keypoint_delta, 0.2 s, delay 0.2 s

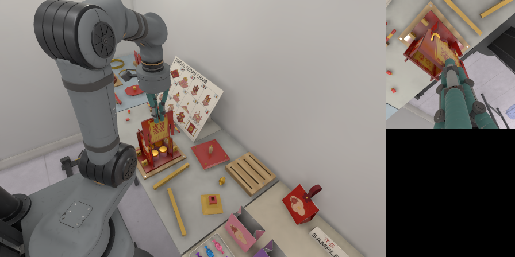R -103 477 540, 0 100 0, 57 0 -82, 10. Base. Camera 1505, 4 70 72, 100 -5 0

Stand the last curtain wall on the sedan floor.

R503515500499501498494501505 B500500500
